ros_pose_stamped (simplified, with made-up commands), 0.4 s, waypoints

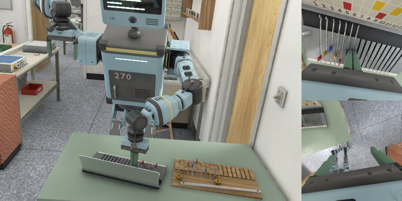R 365 -293 1171, 0 0 -100, 0 -100 0, 110. L 580 100 777, 1 0 -100, -16 -99 -1, 2. Base. Camera 1640 227 1477, -93 -7 -35, -10 99 8
right_pose: {position: {x: 0.3648, y: -0.2928, z: 1.1705}, orientation: {x: -1.000, y: 0.000, z: -0.001, w: 0.000}}
right_gripper: {position: 0.1100}
left_pose: {position: {x: 0.5796, y: 0.1002, z: 0.7773}, orientation: {x: -0.997, y: 0.078, z: -0.003, w: 0.002}}
left_gripper: {position: 0.0015}
base: {forward: 0.0000, left: 0.0000, turn_left: 0.000}

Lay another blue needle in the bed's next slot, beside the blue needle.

right_pose: {position: {x: 0.3646, y: -0.2927, z: 1.1706}, orientation: {x: -1.000, y: 0.000, z: -0.001, w: 0.000}}
left_pose: {position: {x: 0.5781, y: 0.1003, z: 0.7892}, orientation: {x: -0.997, y: 0.078, z: -0.003, w: 0.002}}
left_gripper: {position: 0.0075}
